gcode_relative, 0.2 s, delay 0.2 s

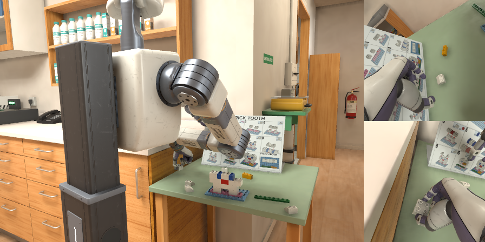R 466 210 47, 2 31 -95, 100 -5 0, 15, tips 15 25 124, 16 66 126, 6 44 73, -10 40 65, -21 40 58. L 620 111 141, 0 0 -100, -51 86 0, 28, tips 16 -17 124, 15 -76 125, 6 -43 74, -10 -40 66, -21 -40 59. Base. Camera -473 -663 447, 74 66 -14, 67 -74 -3

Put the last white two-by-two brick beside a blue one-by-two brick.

T1 G91 G1 X-3.9 Y-54.5 Z19.4 A0.1 B-0.1 C1.3 S0.0
T1 M100 (thumb) -0.1 1.5 -1.4
T1 M100 (index) 0.4 -2.4 -1.3
T1 M100 (middle) 0.6 0.1 -1.4
T1 M100 (ring) 0.0 -0.1 -1.0
T1 M100 (little) 0.8 1.1 -1.8
